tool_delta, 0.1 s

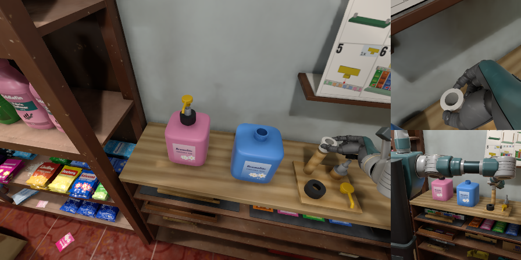R 434 461 401, -44 58 69, 84 0 54, 23, tips 15 20 124, 16 72 125, 6 44 73, -10 40 64, -21 39 58. Base. Camera 650, 0 71 71, 100 0 0

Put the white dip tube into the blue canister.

R512499491499501500485t501520495i502480495m500500497r500500497l501500497 B500500500
